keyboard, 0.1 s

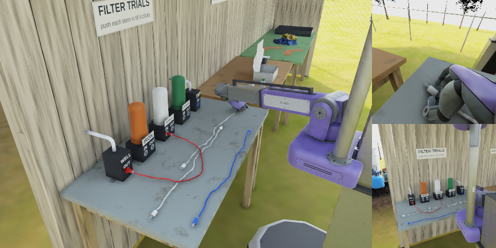R 359 832 1707, 21 86 46, 91 0 -41, 14, tips 17 25 104, 18 70 105, 6 37 86, -8 31 78, -18 32 71. Base. Camera 837, 0 48 88, 100 1 0

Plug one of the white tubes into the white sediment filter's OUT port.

> f1 x1
